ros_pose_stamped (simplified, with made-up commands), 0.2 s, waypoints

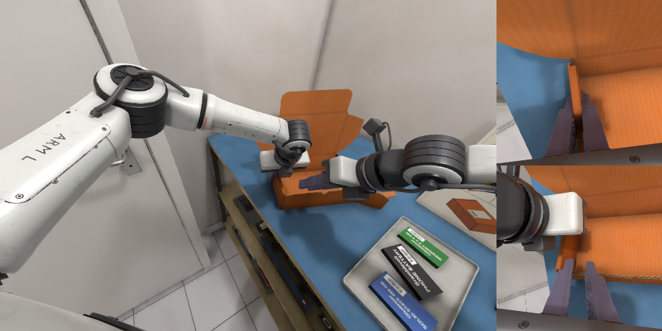R 508 -40 969, 40 50 -76, 36 -85 -38, 18. L 597 58 880, 38 16 -91, 40 -92 0, 9. Base. Camera 150 23 1331, 72 21 -67, 28 -96 0
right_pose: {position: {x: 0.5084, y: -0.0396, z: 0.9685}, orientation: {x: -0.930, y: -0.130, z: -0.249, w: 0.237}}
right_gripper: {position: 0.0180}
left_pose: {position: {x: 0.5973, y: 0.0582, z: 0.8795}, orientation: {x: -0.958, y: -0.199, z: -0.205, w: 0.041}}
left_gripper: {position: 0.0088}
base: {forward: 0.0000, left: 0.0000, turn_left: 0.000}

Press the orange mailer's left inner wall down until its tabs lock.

right_pose: {position: {x: 0.4980, y: -0.0522, z: 0.9632}, orientation: {x: -0.947, y: -0.113, z: -0.225, w: 0.198}}
left_pose: {position: {x: 0.5984, y: 0.0870, z: 0.8776}, orientation: {x: -0.965, y: -0.165, z: -0.202, w: 0.033}}
left_gripper: {position: 0.0000}
base: {forward: 0.0000, left: 0.0001, turn_left: 0.001}
